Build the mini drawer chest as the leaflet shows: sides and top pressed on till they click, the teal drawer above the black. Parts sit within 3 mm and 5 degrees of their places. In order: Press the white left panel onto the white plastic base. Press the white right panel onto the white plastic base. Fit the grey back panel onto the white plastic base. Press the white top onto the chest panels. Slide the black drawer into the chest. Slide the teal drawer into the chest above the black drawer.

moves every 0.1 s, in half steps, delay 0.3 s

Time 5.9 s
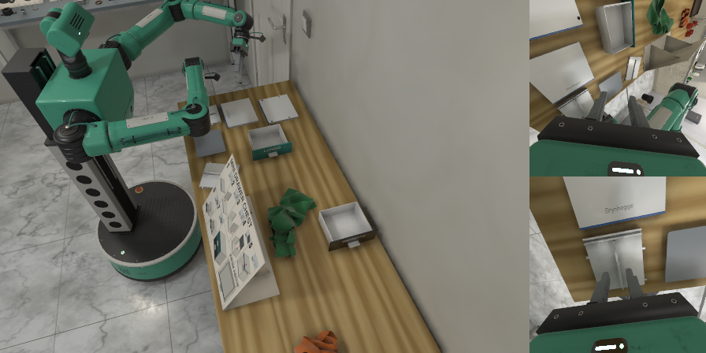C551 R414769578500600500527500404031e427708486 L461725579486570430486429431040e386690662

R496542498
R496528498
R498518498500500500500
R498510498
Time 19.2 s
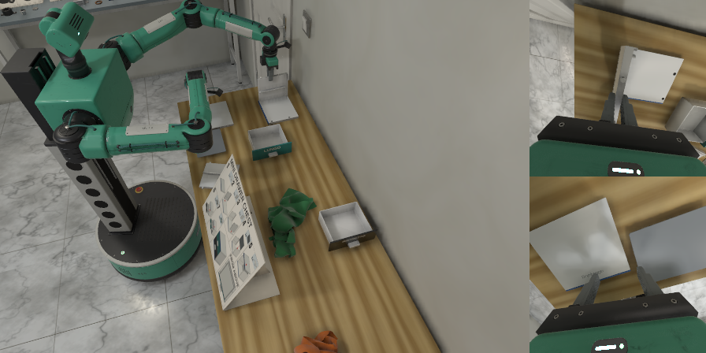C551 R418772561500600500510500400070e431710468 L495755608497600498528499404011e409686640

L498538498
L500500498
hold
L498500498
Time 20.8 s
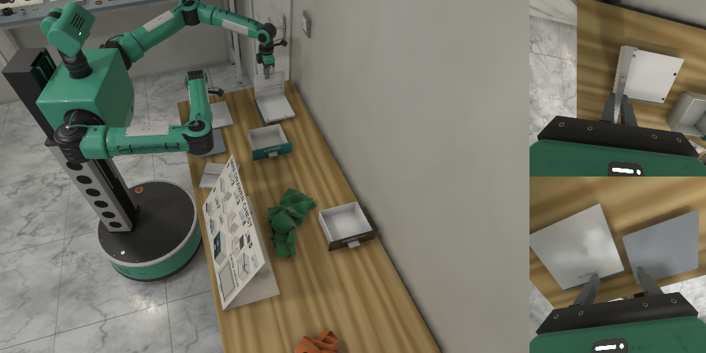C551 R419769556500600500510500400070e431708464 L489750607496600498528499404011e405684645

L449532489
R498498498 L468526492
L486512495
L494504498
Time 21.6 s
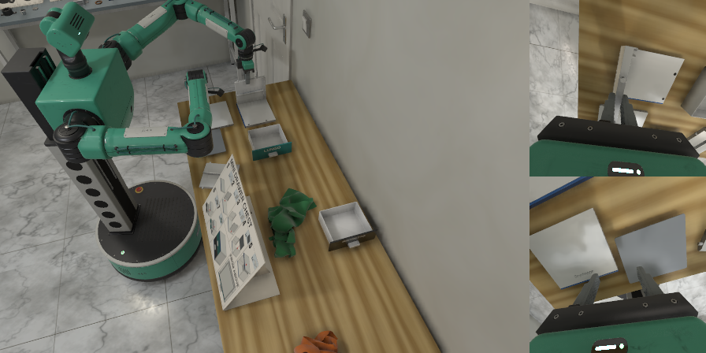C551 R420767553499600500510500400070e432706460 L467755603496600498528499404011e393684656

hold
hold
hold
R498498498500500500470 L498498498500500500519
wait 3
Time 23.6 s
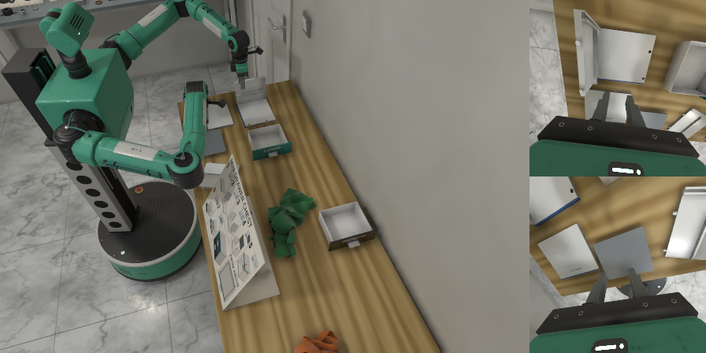C551 R426753526498597523507523403040e424705417 L461745576497600499519500402030e403676644

R515460423518502501500 L471514378500512500500e551492413
R515458423518502501500 L471516380500512498500e547500413
R515458425518502501500 L471520382498512498500e544506411
R517458425518502501500 L471526384498512498500
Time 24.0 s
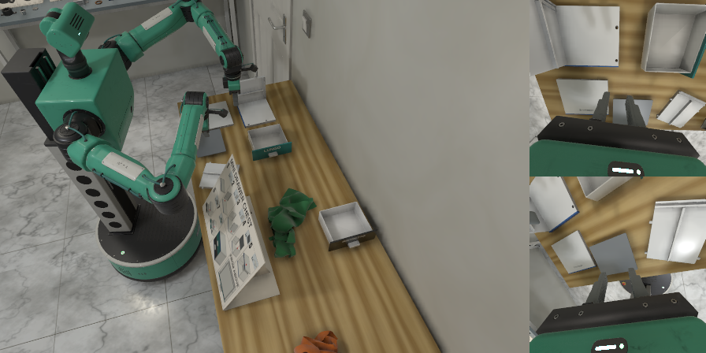C551 R430744509498593537505537407040e412706396 L455747549497600500509500400030e415674627

R517460425518502501500 L473530384498512498500
R517460425518502501500 L473534386500512500500e532520398
R517458425518502501500 L473540388500512498500e527522395
R515458427516504501500 L473544390498512498500e523534395
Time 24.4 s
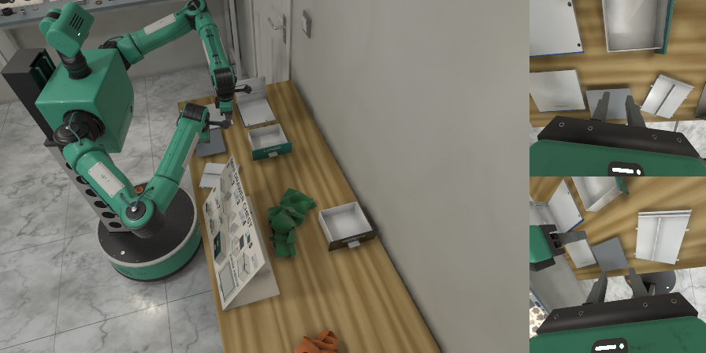C551 R434736494499588548503548412040e400707383 L450752525499600500501500400030e421675612

R514460433516504501500 L474546400498510498500e516538403
R514464441516502499500 L477544414498508498500e507532412
R509474456510500499500 L484532437498508498500
R506482472506500500500 L489520459
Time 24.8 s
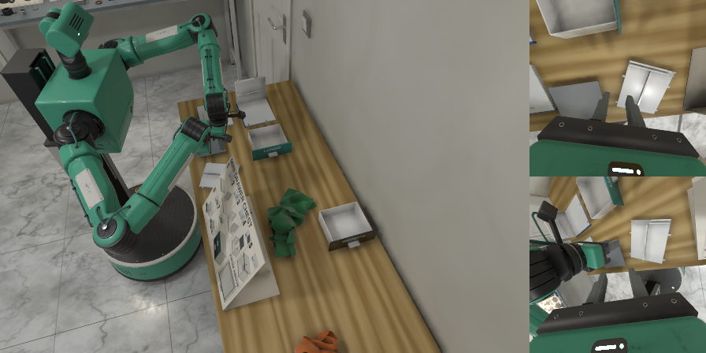C551 R438727477499580560501560420040e385707371 L444761500499600500492500400030e428681588

R503488490 L495508484500502500500
L498502498
R498498502
hold
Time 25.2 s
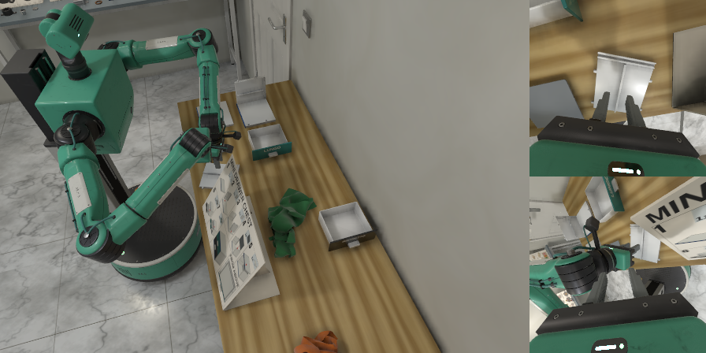C551 R441721465500574567501567426040e376707366 L440769484500600500486500401030e429686572

hold
hold
R498498504 L498498504
R498498506 L498498506
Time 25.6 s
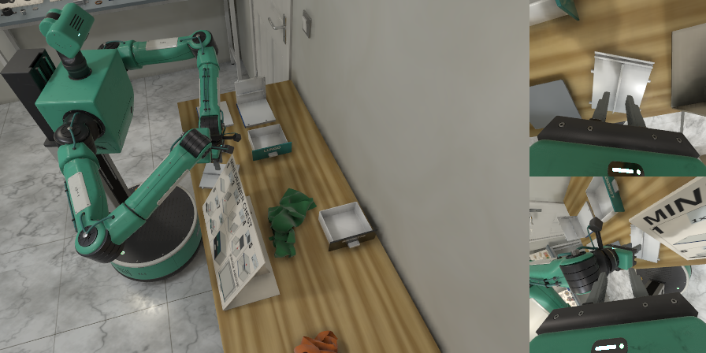C551 R441721465500574567500567426040e376707366 L440769484500600501486500401030e429686572

L498498506
R496498504
hold
R498498502
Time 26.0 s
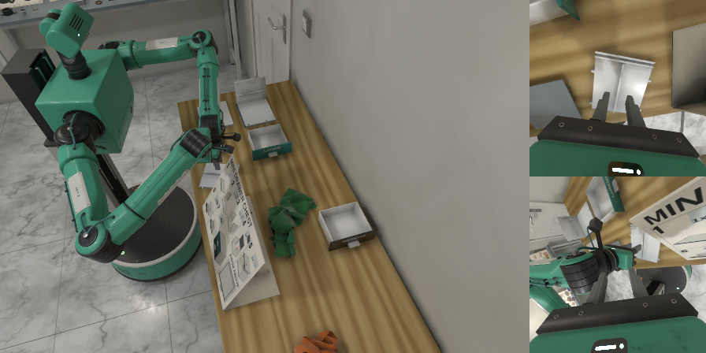C551 R441721466500574567500567426040e377707366 L440769485500600500486500401030e429686573

L498502502
L498518500
L496534500498500500500
L494546498
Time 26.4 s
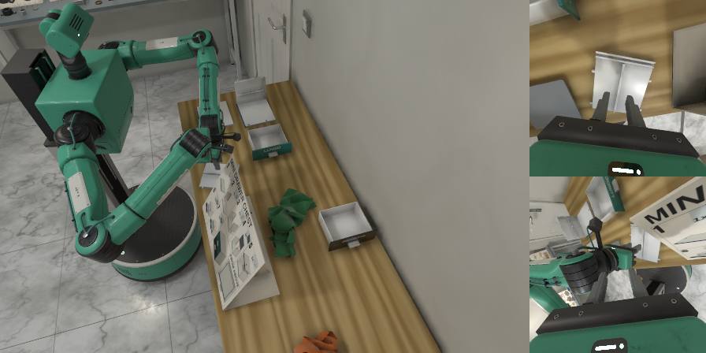C551 R440721466500574567500567426040e377707366 L440769485500600500486500401030e429687573

L496548498
L496538500e501518486
L498524502e500512492
L498516502
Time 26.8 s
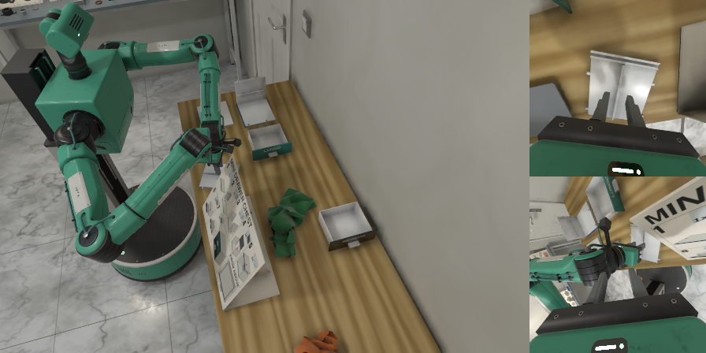C551 R441721466500574567500567426040e377707366 L440777484500600500486500401030e429691572

L498510502
hold
hold
L498498502500498500470
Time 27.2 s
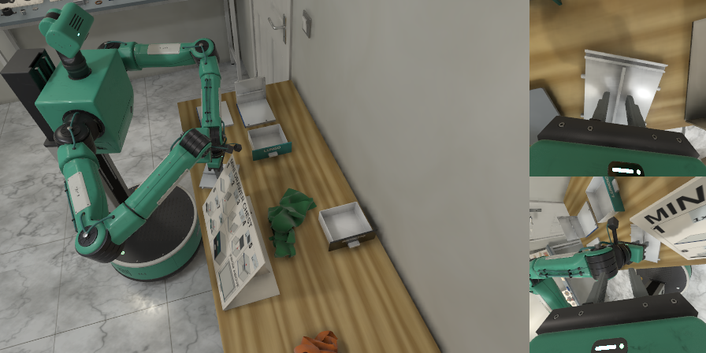C551 R440721466500574567500567426040e377707366 L440783484500600500486500401030e429695571

hold
hold
hold
hold
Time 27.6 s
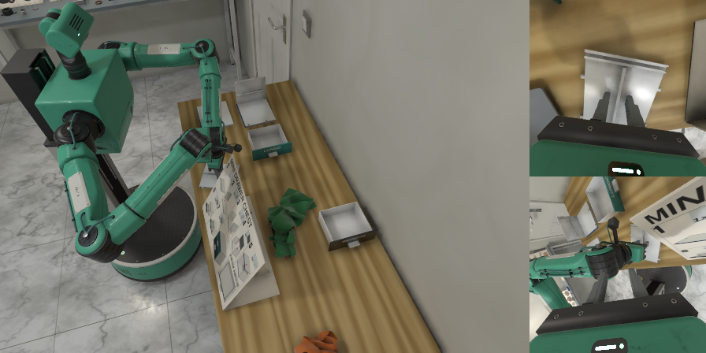C551 R440721466500574567500567426040e377707366 L440783484500600500487500401007e429695571

R498494506 L498494502
R499486510 L500486502498500500500
R503478520 L502470508490500499500
R508470533500502500500 L505452518480498501500
R511472545e543486525 L512432531466496504500
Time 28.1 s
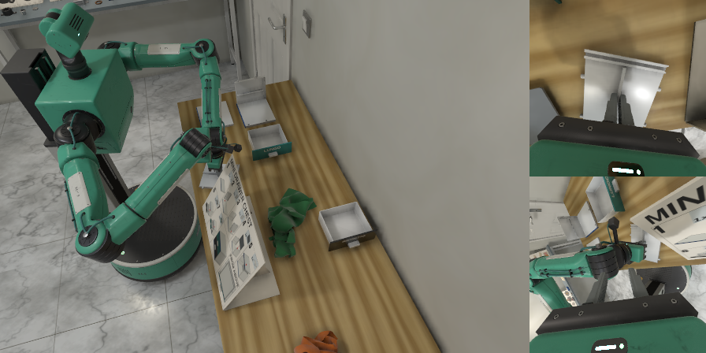C551 R441720466500574567500567426040e378707367 L440783484500600500487500401004e429694571

R513478555498502500500 L519416541454494505500e492494634
R512492557 L523404548445492507500
R513510555 L523398550442492504500
R511524549 L523402548444492505500
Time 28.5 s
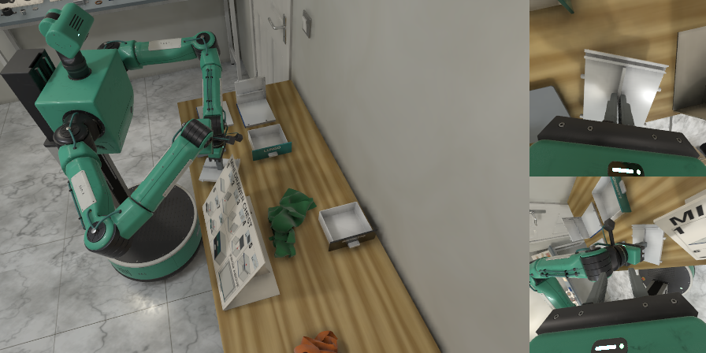C551 R443715472500574567500567426040e383705370 L442773487499599485488485402004e430692585

R510532541498502498500 L521402543446492503500e457540616
R506532528 L518410529454494501500e465532580
R501524520 L511420511466496502500e477520543
R499514510 L507438490480498501500
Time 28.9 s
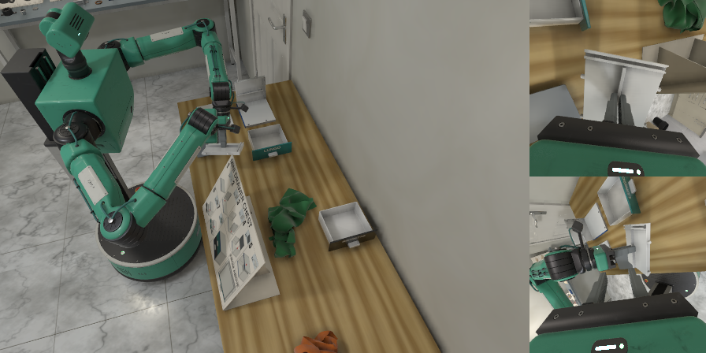C551 R446717484500575566499566425040e392705376 L447752498498584445496445416004e423696617

L501452476
R500500500 L498464474498500500500
L497476482
L497486492
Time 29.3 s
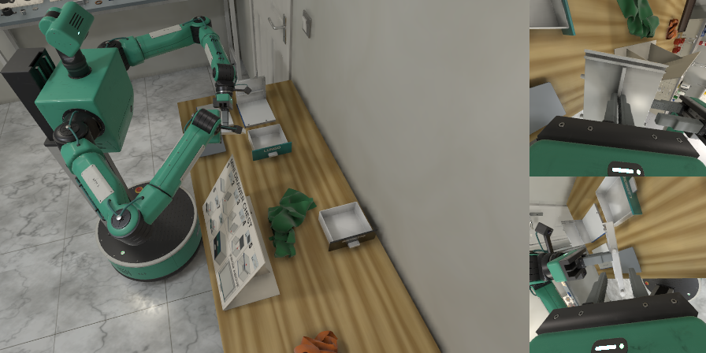C551 R447723489501575566499566425040e395706378 L451735501499566425499425434004e418700629

L498492498498500500500
hold
hold
R498498502500500500460
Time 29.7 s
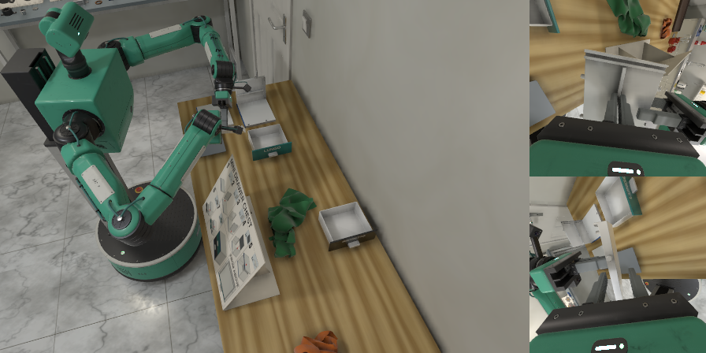C551 R447723489501575566499566425040e395707378 L451729496499566425499425434004e419697625

R498496502
R498496504500500502500
R498496504
R500496502 L498498504
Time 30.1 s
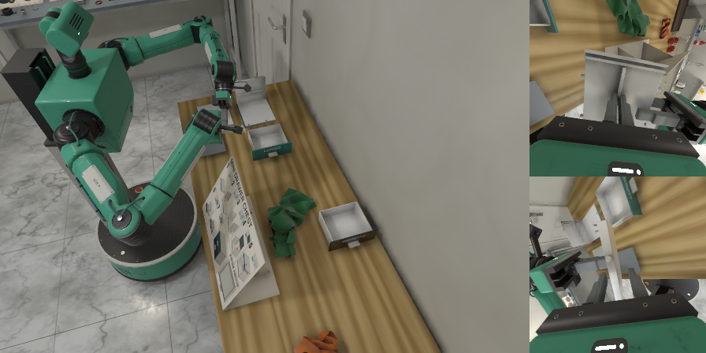C551 R447723489501575566499566425026e395707378 L451729496499565424499424435004e420698625

R498496502500500500500
L496498502
hold
hold
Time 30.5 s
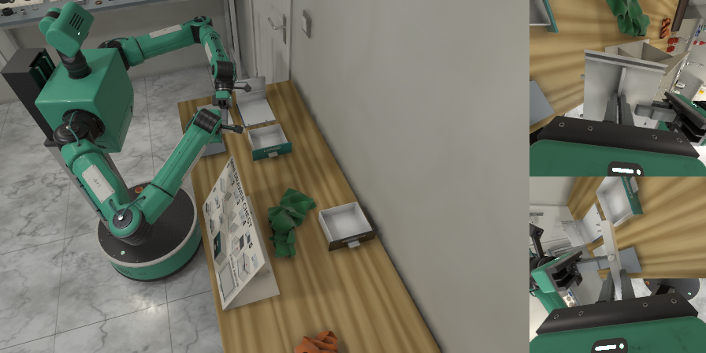C551 R447722489501575566499566425012e396706379 L451729496499565424500424435004e420698625

hold
hold
L498498502500500500522
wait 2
R498498502
L498496504
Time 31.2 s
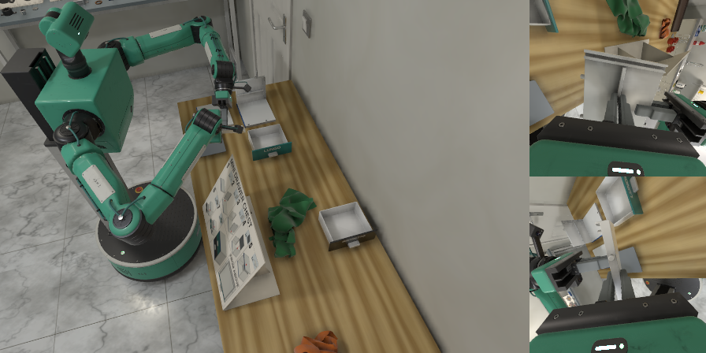C551 R447722489501575566499566425012e396706379 L451729496499565424500424435017e420698625

L497492510
R500500508 L495486522502500498500
R503504518496498500500 L492480536
R510510535490496499500 L487476551504500500500
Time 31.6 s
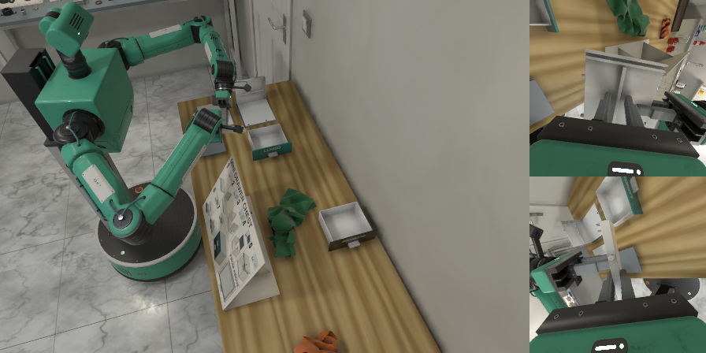C551 R447722489501575566498566425012e396706379 L451729497499565424500424435026e419697626

R520518557484494499500 L480476567508500500500e471482546
R529526578480492499500 L475476579510500501500e465480552
R532532592476490499500 L473478584510500501500e458480556
R534534596474490496500 L471478586512500499500
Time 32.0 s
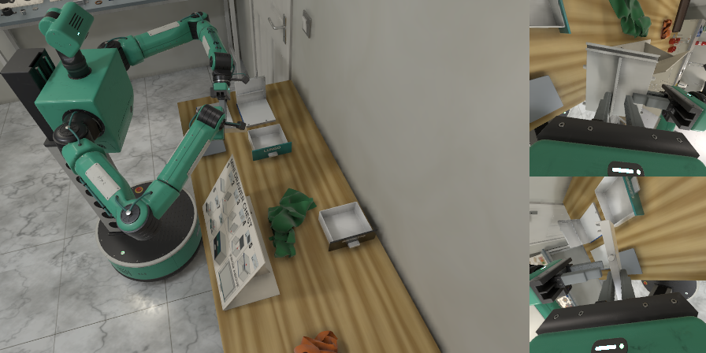C551 R450725496499580560501560420012e404706386 L448724507500568427499427432026e414694634

R534534596474490496500 L469480586512500501500
R536532596474490496500 L469480584512502501500
R538534597474490496500 L469480584512502501500
R538534597474490494500 L469480584514500501500e447486549
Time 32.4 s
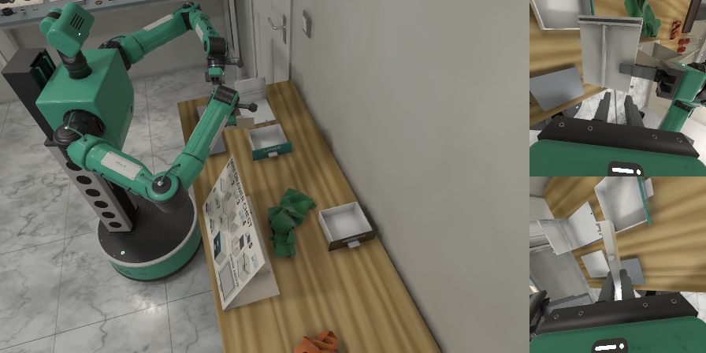C551 R458733517495590544508544411012e421702410 L442720526500574433500433426026e404690647

R536534594476490495500 L469480584514500501500e445486547
R536532594476490493500 L469478584512500499500e443490543
R538534595474490492500 L471478582512500499500
R536532590476490493500 L471480578512502501500
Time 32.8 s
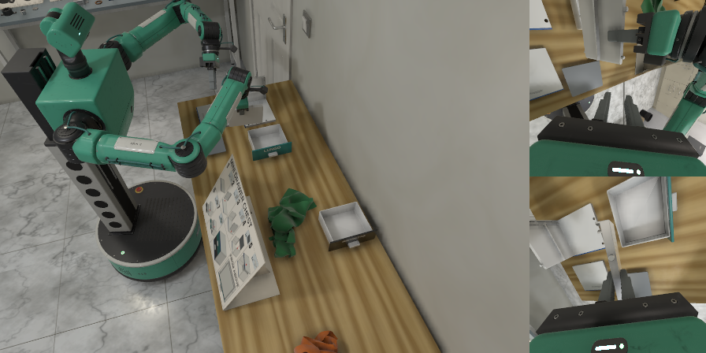C551 R467741539495597525516525405012e431698440 L436716545500580440499440420026e392688658

R533528582478490493500 L473482572512500501500
R528522564482492495500 L478484557510500501500
R517514541488494495500 L484488537506500500500
R511506521 L491492519504500500500
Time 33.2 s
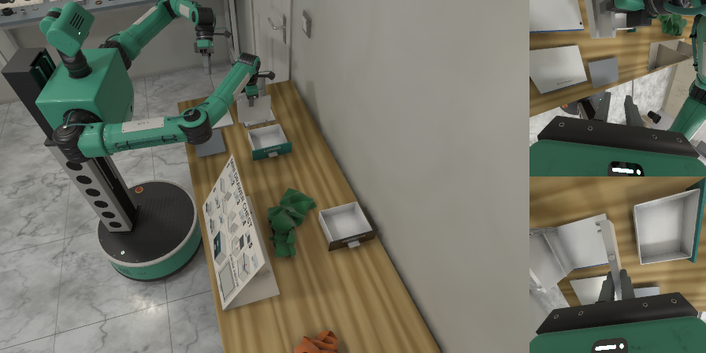C551 R475749559498600506525506403012e430697474 L430712564500585447499447415026e379688667

R504500506498500498500 L494496504
R500498498500500498500
hold
hold
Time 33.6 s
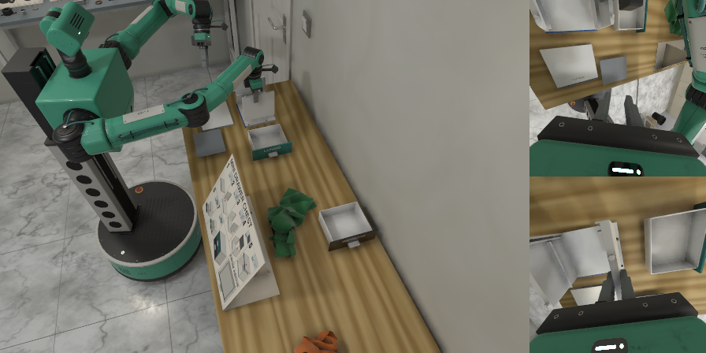C551 R478751566500600499527499404012e427697487 L428710569500586449499449414026e375688669

hold
hold
R496496494 L498498494
hold
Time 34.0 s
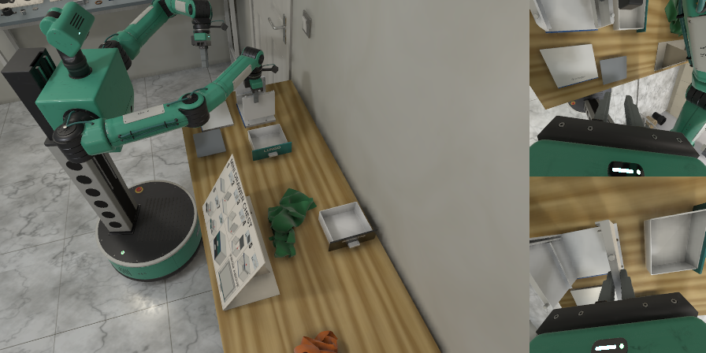C551 R478751566500600500527500404012e427697487 L428710569500586450499450414026e375688669

hold
R498498498
hold
hold
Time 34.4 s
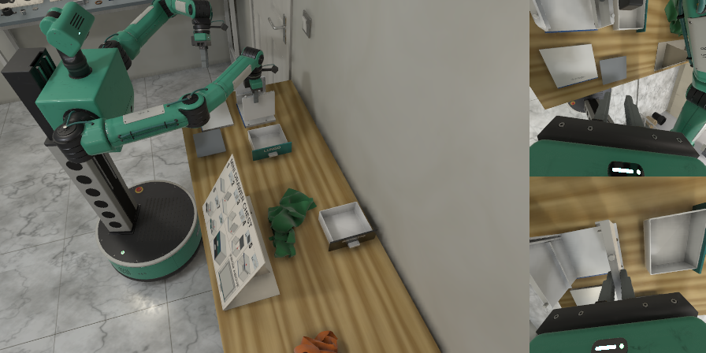C551 R478751565500600500527500404012e427697486 L428710569500586450499450414026e376688669

R498500496
R500504494
R500506494
R500506494
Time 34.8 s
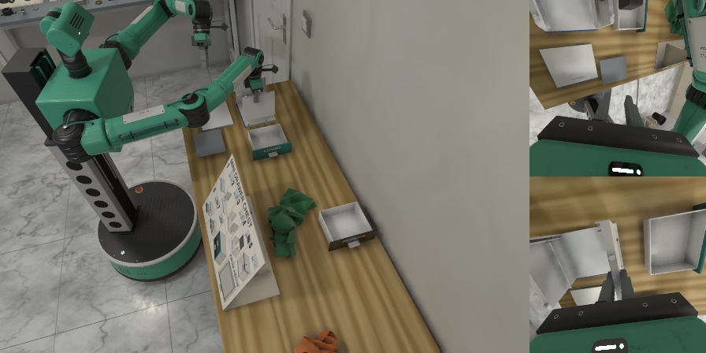C551 R478751565500600500527500404012e427697486 L428710569500586450499450414026e376688669

R500506496
R500508496
R498508496
R498508496500500498500
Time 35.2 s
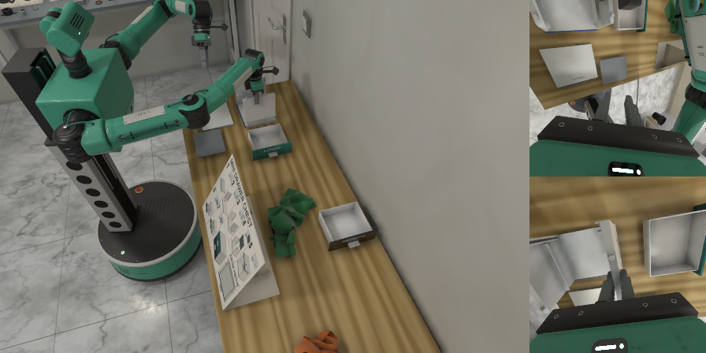C551 R479753564500600500527500404012e427698486 L428710569500586450499450414026e376688669

R496508496
R496508498
R498506498
R498508498
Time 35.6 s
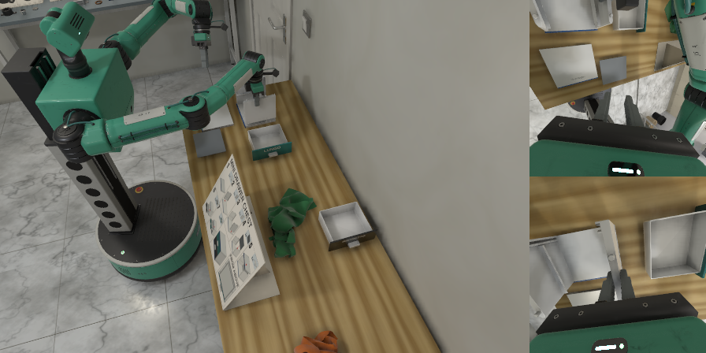C551 R479756564501600500527499404012e427699485 L428710569500586450499450414026e376688669

R498508498
R498508498
R498514498
R498518498
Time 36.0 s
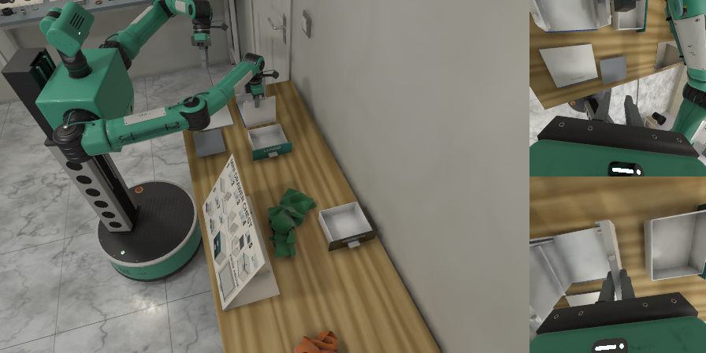C551 R479757564501600500527499404012e427700485 L428710569500586450499450414026e376688669

R500522498
R500524498
R500530498
R500534498
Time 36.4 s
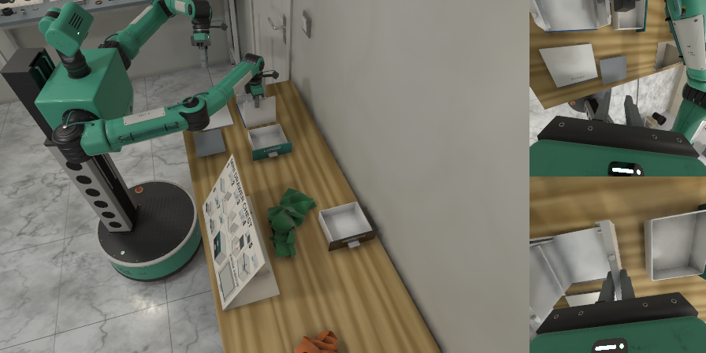C551 R479757564501600500527500404012e427700486 L428710569500586450499450414026e376688669

R500500498
hold
hold
hold
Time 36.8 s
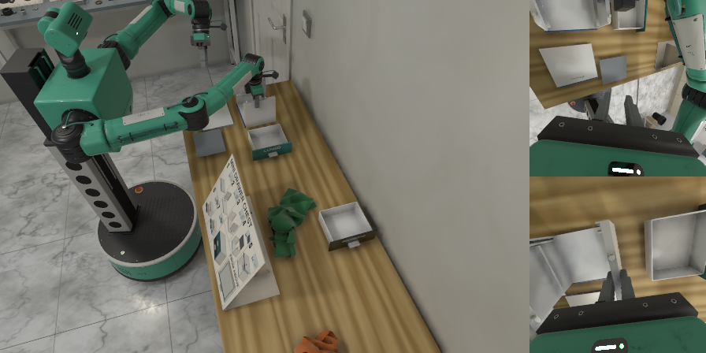C551 R479757564501600500527500404012e427701486 L428710569500586450499450414026e376688669

hold
hold
R498498498500500500500
hold
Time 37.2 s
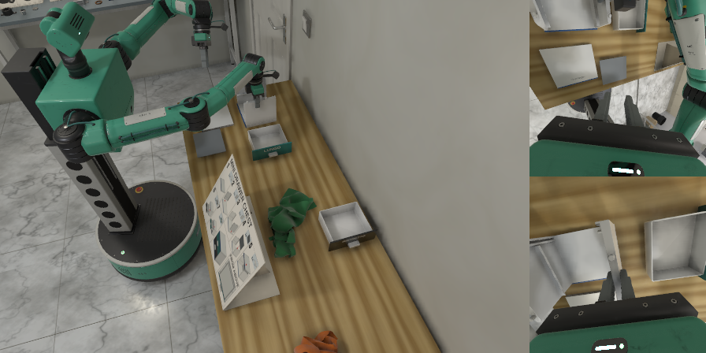C551 R479757564501600500527500404012e427700485 L428710569500586450499450414026e376688669

hold
hold
R496498498500500500514
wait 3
R498496498 L496500496
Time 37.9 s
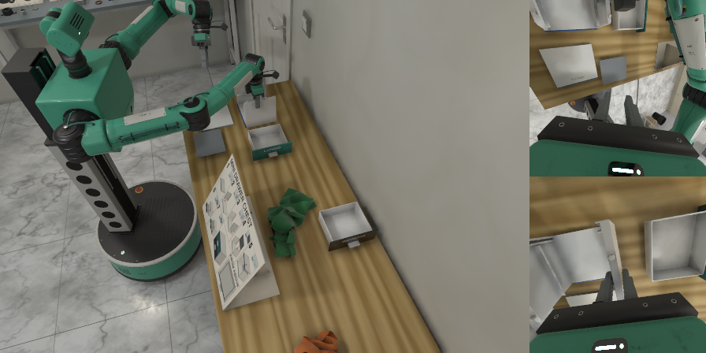C551 R479757564501600500527500404026e427700485 L428710569500586450499450414026e376688669

R496486498 L493510492506506498500
R496476498 L489522485514514499500
R496462496 L482540473524524497500
R498454496 L476556462532534494500
R498462496 L473568456539540492500
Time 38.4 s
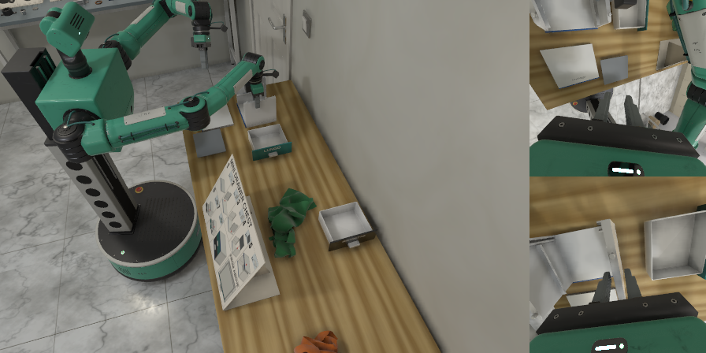C551 R479755564501600500527500404026e427699485 L427713568498589454494454411026e378687667

R498472498 L473572452541544488500e582482433
L473574452541546484500e583480421
R496494498 L475572452539546480500e582486413
L477572450538546476500e580492407
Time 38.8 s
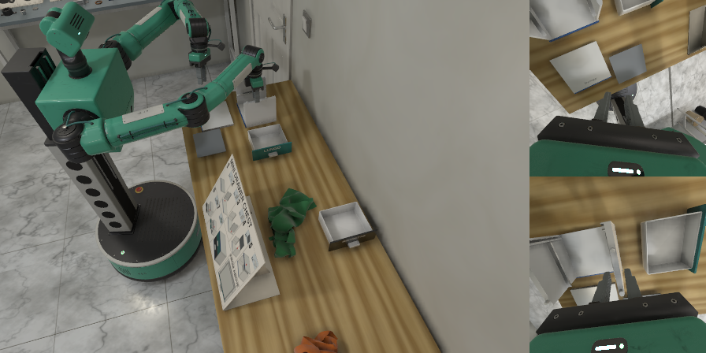C551 R479747564501600500527500404026e427695485 L422728559494598481465480408026e394684655

L479570449536546472500e577492397
L479570447532546470500e571494388
L479568447530546468500
L481568445526546466500
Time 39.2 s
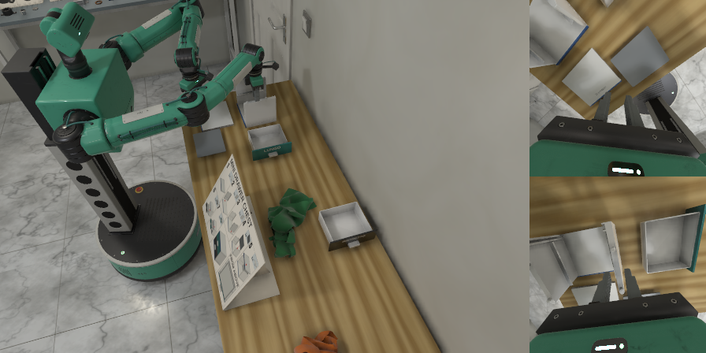C551 R479747564501600500527500404026e427695486 L417742550507599507438510423026e408682641

L483566443522546463500
L483560445518542465500
L483552451514538467500
L486538463510528475500
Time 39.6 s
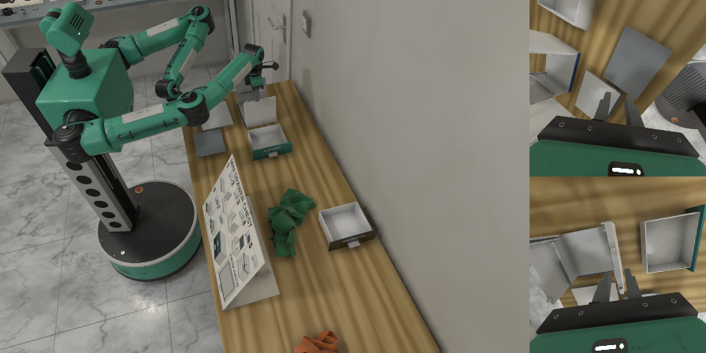C551 R479747564501600500527500404026e427694486 L414758538537591521422542454026e422681613

L492522475507516484500
L495510488502508492500
hold
hold
